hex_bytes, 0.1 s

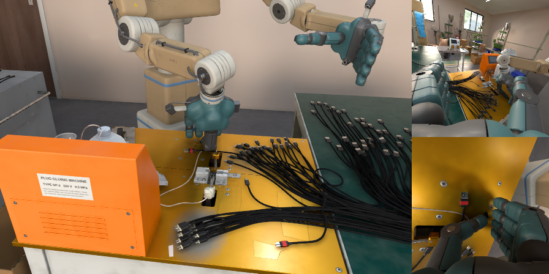R 4 446 857, -7 91 41, -16 -41 90, 11, tips 0 3 171, 43 40 183, 14 40 183, -14 40 183, -43 40 183. L 339 188 876, -67 7 -74, -74 -20 65, 156, tips 0 97 180, 43 -93 183, 14 -93 183, -14 -93 183, -43 -93 183. Camera 1240, 0 45 89, 100 -1 0

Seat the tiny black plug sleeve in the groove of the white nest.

80681180E800800800EEB800800800800800800800800800800800800800800800800800800800800800000800800800800800800800800800800800800800800800
